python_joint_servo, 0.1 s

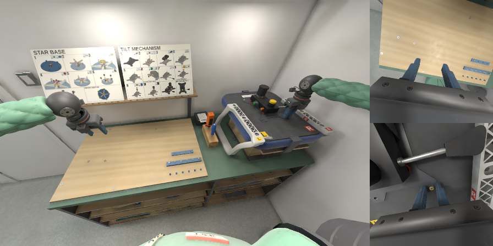R joints 109 83 -118 97 91 -80 9, 665 -702 1036, 0 0 -100, 6 -100 0, 24. L joints 94 78 -98 134 74 -79 62, 590 372 1081, 25 2 -97, 7 -100 0, 55. Torso joints 764. Base. Head -6 43. Camera 142 -10 1528, 72 -7 -69, -10 -100 0
right.servo_j([1.895, 1.449, -2.052, 1.686, 1.590, -1.403, 0.164])
right.gripper.move(0.024)
left.servo_j([1.632, 1.357, -1.704, 2.338, 1.296, -1.380, 1.077])
left.gripper.move(0.055)
torso.move(0.764)
base.move(0.000, 0.000, 0.000)
head.move(-0.100, 0.749)

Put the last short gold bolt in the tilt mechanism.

right.servo_j([1.904, 1.452, -2.038, 1.698, 1.591, -1.426, 0.172])
